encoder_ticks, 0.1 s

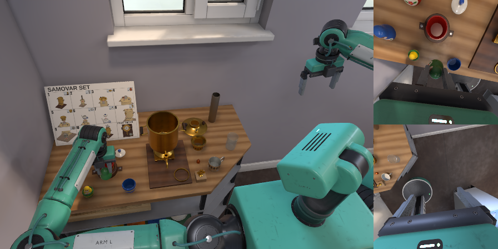R joints 148 43 -116 99 -52 110 -129, 473 -274 1270, -4 -18 -98, -2 -98 18, 110. L joints 115 89 -112 108 91 -92 21, 458 547 949, 0 -1 -100, 3 -100 1, 33. Torso joints 578. Base. Camera -146 373 1786, 69 -17 -71, -19 -98 5
3736,2534,728,3175,1452,3300,580,110,3352,3056,775,3275,3089,1001,2288,33,578,0,0,2048

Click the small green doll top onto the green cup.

3736,2534,728,3175,1451,3301,579,110,3318,3068,772,3201,3069,1034,2203,23,578,0,0,2048
